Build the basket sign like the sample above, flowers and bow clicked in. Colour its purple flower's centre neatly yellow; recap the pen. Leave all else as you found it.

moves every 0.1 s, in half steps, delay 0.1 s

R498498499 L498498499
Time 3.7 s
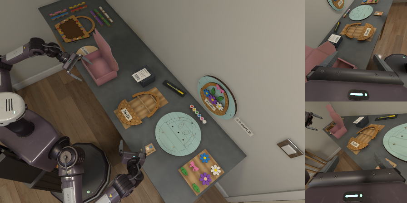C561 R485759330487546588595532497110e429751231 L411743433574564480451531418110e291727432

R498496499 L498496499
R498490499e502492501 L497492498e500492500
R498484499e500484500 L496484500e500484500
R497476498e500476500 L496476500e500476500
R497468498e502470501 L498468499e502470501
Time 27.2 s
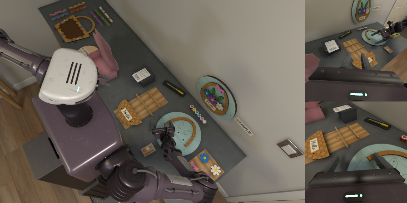C561 R521785371482557580598500522110e555690268 L448737413586552500500500400030e355636386

R390498519500470500500
R389498516499470502500
R392496516500472500500
R390496515500470500500
R394500517500470500500e480510563
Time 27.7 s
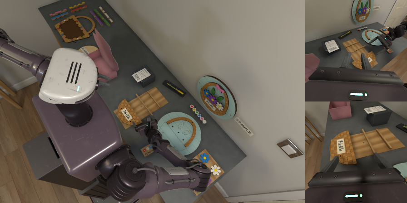C561 R493785376463557573589500545110e553694278 L448737413586552500500500400030e355636387

R414512518500478500500e475516560
R438520515500486500500
R465514506500492500500
R490504501
hold
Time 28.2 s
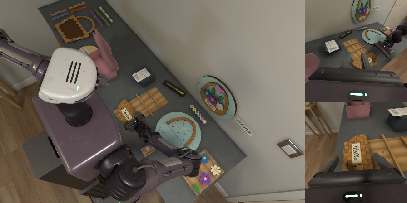C561 R476788381452557566581500559110e547698291 L448737413586551500500500400030e355636386

hold
R495512508
R488526518
R487526516
R492520509
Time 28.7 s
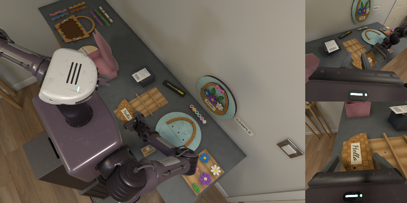C561 R474792383452557566581500559110e543701294 L448737413586552500500500400030e355636386

R490512512
R484502518
R480498520
R481498519
R490500512
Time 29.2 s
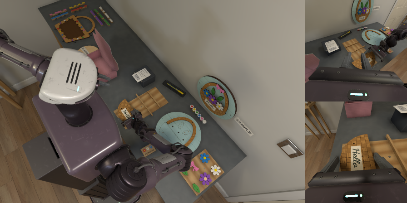C561 R470794389452557566581500559110e539704298 L448737413586552500500500400030e355636386

hold
hold
R500498496502500501485
hold
R499498497
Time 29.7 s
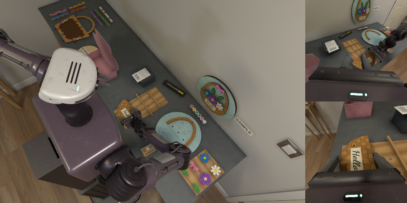C561 R470794389452557567581500559107e538704298 L448737413586552500500500400030e355636386

hold
R502494497
R510470492
R525448483
R552460467500500500500
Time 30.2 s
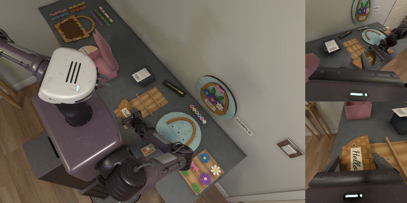C561 R471790388452557567581500559107e540702298 L448737413586551500500500400030e355636386

R575486454
R586498448
R586498448e530480439
R585500450e526480438
R586500448
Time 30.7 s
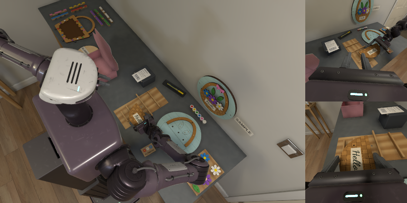C561 R495787375452557567581500559107e553693281 L448737413586552500500500400030e355636386

R586500448
R586500448
R588500450e513478451
R586500448e507484449
R586498448e505486456
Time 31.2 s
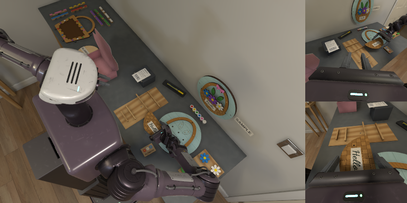C561 R519787361452557567581500559107e557686267 L448737413586551500500500400030e355636387

R586500448e506482466
R578502453
R569506459
R547520471
R524530485
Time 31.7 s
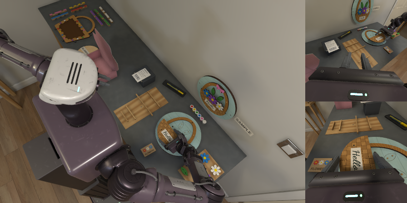C561 R539789349452557567581500559107e558684261 L448737413586552500500500400030e355636387

R507522493
hold
hold
hold
R498502499
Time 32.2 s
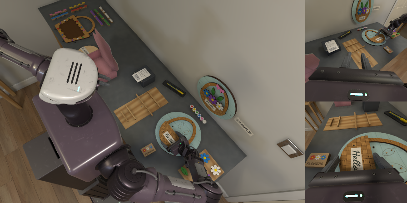C561 R540792349452557567581500559107e557686262 L448737413586552500500500400030e355636386

R498506499
R498508499500498500500
R498508499
R498510499
R497512498
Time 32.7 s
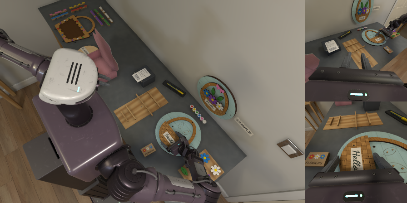C561 R540793349451557566580500559107e557687263 L448737412586551500500500400030e355636387

R498514496
hold
R497502501
hold
R498500499500500500510
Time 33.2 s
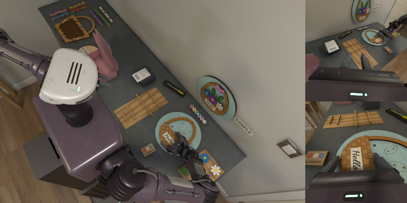C561 R540795349451557566581500559107e556688264 L448737413586552500500500400030e355636387

hold
hold
hold
R500498500
hold
hold
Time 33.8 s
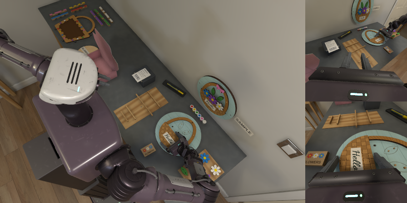C561 R539795349451557566580500559110e556688264 L448737413586552500500500400030e355636387

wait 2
R513496480
R526490464
R528472461
R523454460
R527456444
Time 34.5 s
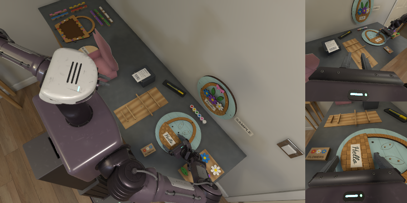C561 R545791342451557566581500559110e558682257 L448737413586552500500500400030e355636386

R532470425498500499460
R534482415498500499460
R534488410500500500460e491482451
R534492407e487486451
R533492409
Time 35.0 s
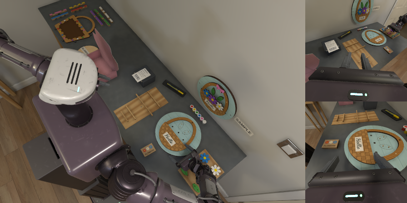C561 R554784321452558566581500559106e557675243 L448737413586552500500500400030e355636386

R533492409498500499460
R532494414498500499460
R524506430498500499470
R514518452
R506514476
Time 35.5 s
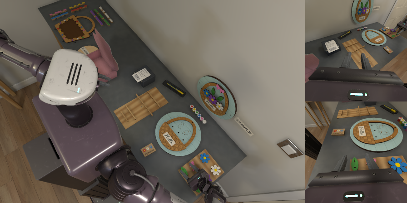C561 R562785299453559566581500559043e554673237 L448737412586552500500500400030e355636386

hold
hold
hold
hold
hold
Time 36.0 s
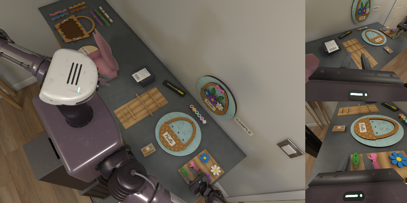C561 R562786297453559565581500559040e554673237 L448737413586552500500500400030e355636386

R490514508
R482528517
R482528512
R490522505
R497512501500500500500
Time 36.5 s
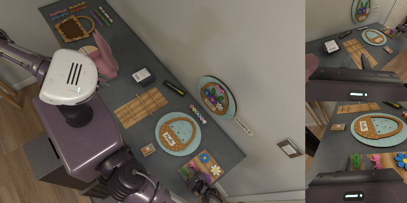C561 R560792300452559565581500559040e554678240 L448737413586552500500500400030e355636386

hold
hold
R498500499500500500473
hold
hold
hold
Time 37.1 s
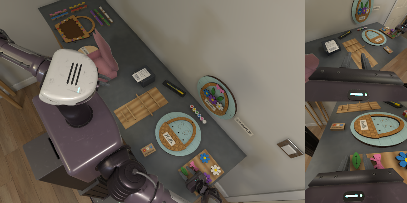C561 R560792300452559565581500559028e554679240 L448737413586552500500500400030e355636386

hold
hold
R498494499
R499470509500504500500
R499450523500510500500
R498462547500522500500
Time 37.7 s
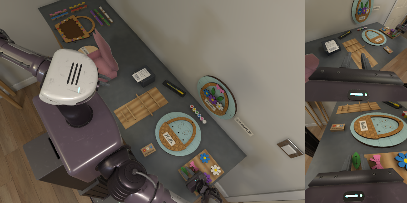C561 R560788302454559566582500557026e554674237 L448737413586552500500500400030e355636386

R499486568500532500500
R499500578500536500500
R502502582500536500500
R502502582500536500500
R501500579501538498500
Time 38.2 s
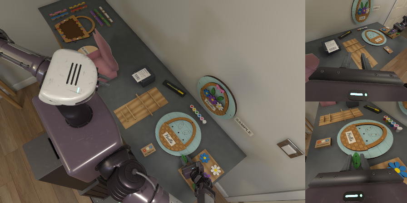C561 R560785319473559576594501533026e552676235 L448737413586552500500500400030e355636386

R500500577501538498500
R500502577500538500500
R500502577500536500500
R501502575500536500500
R503502573500536500500e501534543
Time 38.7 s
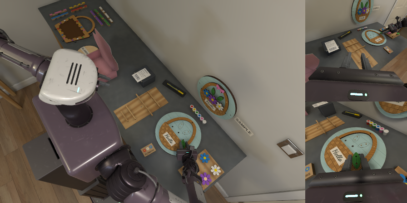C561 R561786343503559581600501495026e552686242 L448737413586552500500500400030e355636386

R500502574500536500500e499536549
R501502575501538498500e494542553
R501502572499538497500
R500502569498536499500
R500508562500534500500
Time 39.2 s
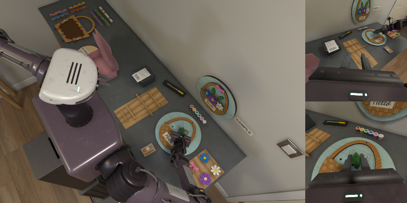C561 R562787364531559575592500461026e550697257 L448737413586552500500500400030e355636387

R501520543500524500500
R501530524500512500500
R500522507
hold
hold
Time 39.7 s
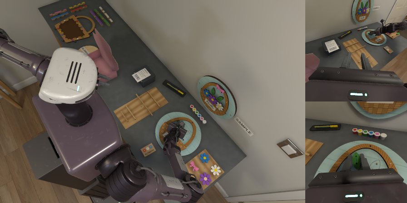C561 R562792373542559569585500448026e546704266 L448737413586552500500500400030e355636387

hold
R502502497498500499500
R503506495496498500500
R502508497
R502508497
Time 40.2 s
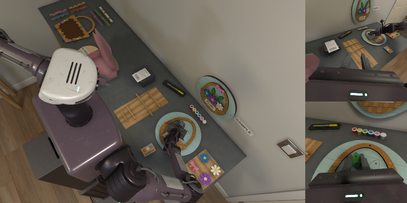C561 R562793373542560568586499448026e546704266 L448737413586552500500500400030e355636387

R499508497
R499508497
hold
hold
hold
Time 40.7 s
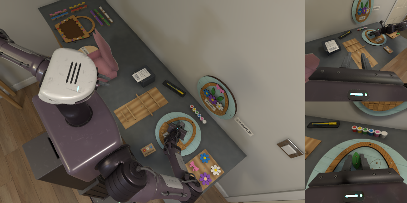C561 R562795373541560568586499448026e545704267 L448737413586552500500500400030e355636387

R499500497500500500510
hold
hold
hold
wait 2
R500480493
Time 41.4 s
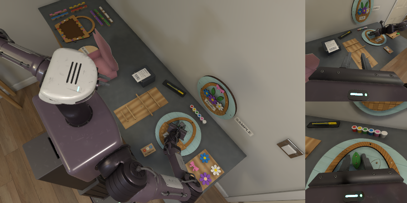C561 R562795373541560568586499448036e545705267 L448737413586552500500500400030e355636387

R501450484500498500500
R508444462500488500500
R514464428500474500500
R516484405502466501504
R517494397502464501500
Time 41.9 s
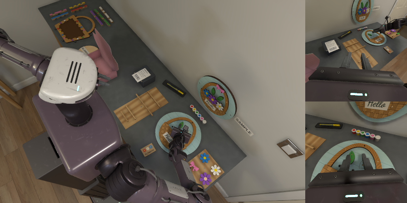C561 R565786359530561574593499463036e551693251 L448737413586551500500500400030e355636387

R517496397503466499500
R516496398502466501500
R516496398500464500500
R517496397500464500500
R515496396502464501500
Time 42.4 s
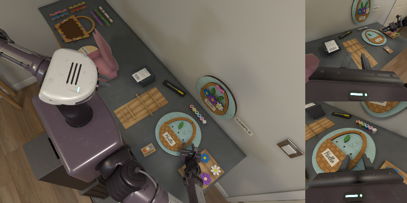C561 R569785334506560580600500492040e551682237 L448737413586552500500500400030e355636387

R516496394502464501500
R515494396502464501500e500474486
R515494396500466500500e504478493
R515496396500466500500
R514496394502464501500
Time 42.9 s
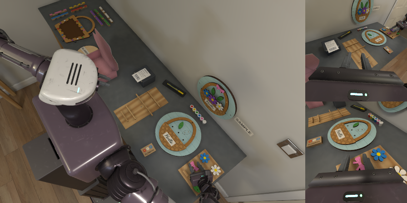C561 R574784301477559577596500528040e550674230 L448737413586552500500500400030e355636386

R515494396502464501500
R515496396502464501500
R510504407500468500500
R505516429500474500500
R498518458500482500500
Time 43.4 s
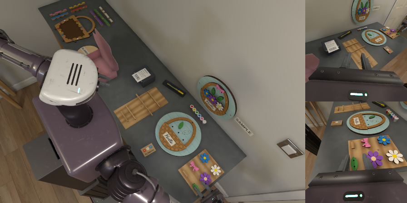C561 R578785275455559567583500556040e552678235 L448737412586552500500500400030e355636386

R496510483
hold
hold
hold
hold
hold
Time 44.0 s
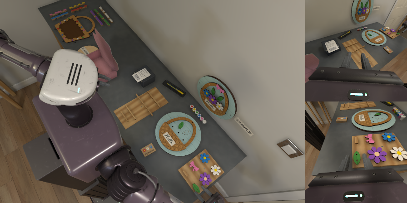C561 R578786273453559566581500559040e552680237 L448737412586552500500500400030e355636386

R499500502
hold
R497498501
hold
hold
R490512512
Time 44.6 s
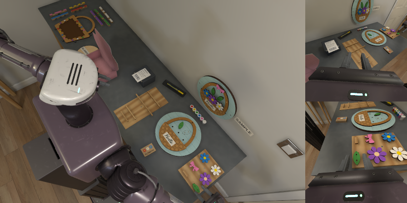C561 R578786274453559566581500559040e552680237 L448737412586552500500500400030e355636386

R482524524
R484526521
R492520509
R496512502
hold
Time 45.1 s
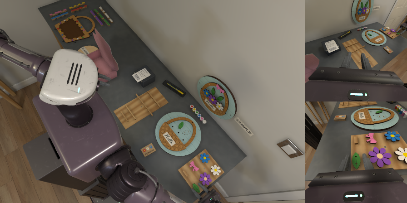C561 R575792278452559566581500559040e551685240 L448737413586552500500500400030e355636386

hold
R497498501500500500474
hold
hold
hold
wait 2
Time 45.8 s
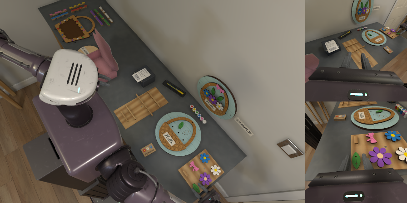C561 R575792278452559566581500559030e551685240 L448737413586552500500500400030e355636386

hold
hold
R497494501
R497470508500504500500
R498450518500512500500
R496462536500522500500
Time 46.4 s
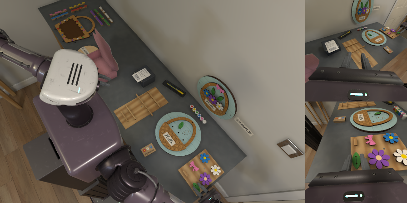C561 R575787280455559568583500555026e552678236 L449737412586552500500500400030e355636386

R495486552502532501500
R495498559502538501500
R497500560500538500500
R498498558501538498500
R498498558501538498500
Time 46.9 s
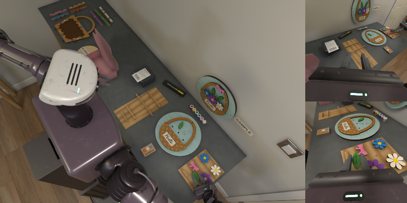C561 R575785295480558579597500525026e548675228 L448737412586552500500500400030e355636386

R498500558500538500500
R498500558500538500500
R497500556500538500500
R497500556500538500500
R497500556500538500500
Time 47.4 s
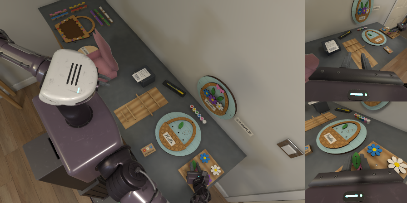C561 R575786311509558581599500489026e546677226 L448737413586552500500500400030e355636386

R496502554501538498500
R497502553501538498500
R497500553500538500500
R497500553498538499500
R498500551498538499500
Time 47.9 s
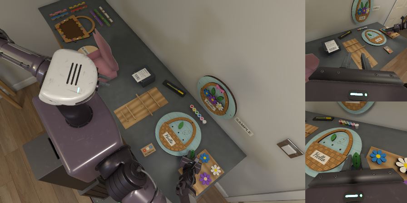C561 R574786327537558572589500454026e546685231 L448737413586552500500500400030e355636386

R496502550500538500500
R498500551500538500500
R496502550500538500500
R496500550500538500500e494548561
R496500550498538499500
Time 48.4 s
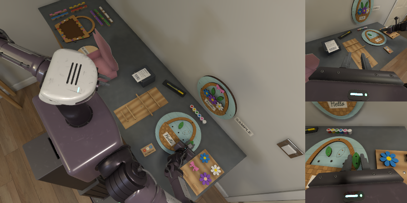C561 R573787341560558555567501426026e545698244 L448737413586552500500500400030e355636387

R496500550498538499500
R495502549500538500500
R494500546500538500500
R493502543500538500500
R494508539500536500500
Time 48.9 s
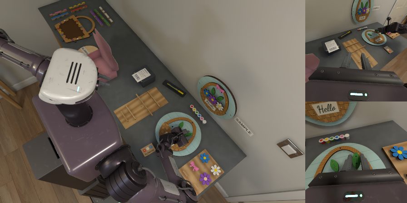C561 R572787355576559529536500407026e539711265 L448737413586552500500500400030e355636387

R493520529500524500500
R496528517500512500500
R498520506
R500506500
hold
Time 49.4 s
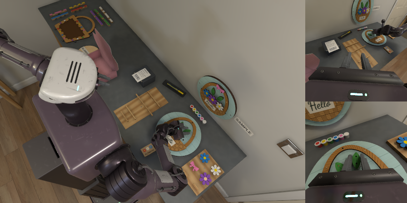C561 R571792360579559520524500403026e534715276 L448737413586552500500500400030e355636387

hold
hold
hold
R499502497
R502508497501500503500
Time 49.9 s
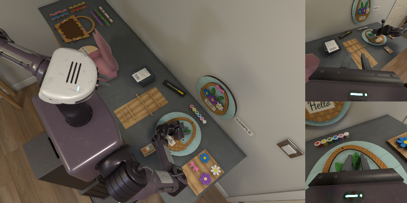C561 R572793360579559520525500403026e534715276 L448737413586552500500500400030e355636387

R503510495
R500508496499500502500
R499506497
R499508497
hold
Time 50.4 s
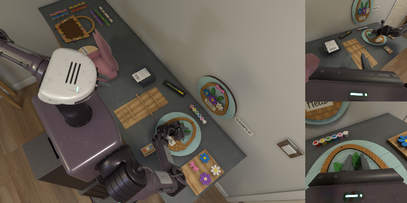C561 R572794360578559520524500403026e533715276 L448737413586551500500500400030e355636387

hold
hold
R499508497499500502510
hold
hold
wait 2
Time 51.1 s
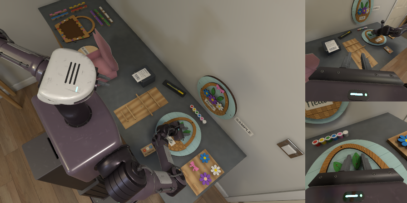C561 R572795360578560519524499403036e533716276 L448737413586552500500500400030e355636387

hold
hold
hold
hold
hold
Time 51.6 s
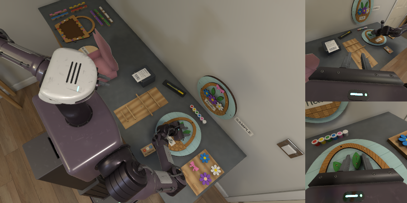C561 R572795360578560519524500403036e533716276 L448737413586551500500500400030e355636386

hold
hold
hold
R498498496
hold
R500500496
